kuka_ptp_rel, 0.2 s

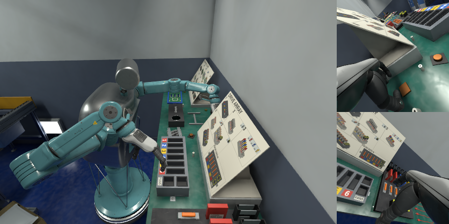R joints 84 119 -21 134 106 -89 47, 339 -420 240, 0 0 -100, 94 -35 0, 96, tips 15 -12 123, 21 106 124, 4 106 125. L joints 110 14 -86 48 115 -69 -49, 680 53 68, 0 0 -100, -20 98 0, 27, tips 16 -18 107, 16 -76 108, 6 -44 75. Torso joints 135. Base. Camera 440 -841 701, -5 86 -52, 100 4 -3

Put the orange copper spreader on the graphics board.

R: PTP_REL {A1 0.08, A2 0.03, A3 -0.14, A4 -0.02, A5 -0.02, A6 0.04, A7 -0.07}
L: PTP_REL {A1 -2.18, A2 -0.42, A3 0.17, A4 -0.55, A5 -0.94, A6 1.43, A7 -1.05}
L: GRIP(26.8)
